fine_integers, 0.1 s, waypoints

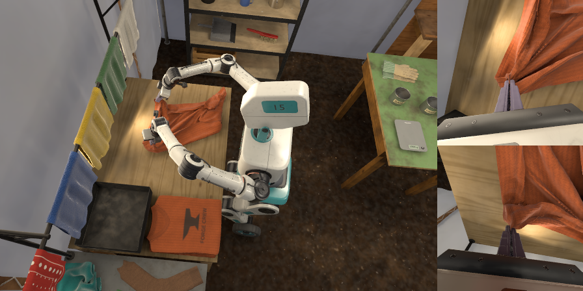R 651 -256 918, 43 2 -90, -12 99 -4, 3. L 608 10 900, 29 -8 -95, -83 -51 -22, 3. Base. Camera 203 672 2304, 3 -46 -89, -98 -18 6
65054,-25598,91761,-1699,26944,-138,276,60770,1022,89975,-26199,15158,-4516,305,0,0,0

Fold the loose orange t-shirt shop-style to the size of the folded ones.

64976,-25699,92129,-1839,26973,-176,261,60636,1680,90597,-26816,14240,-4686,0,-62,-3,1
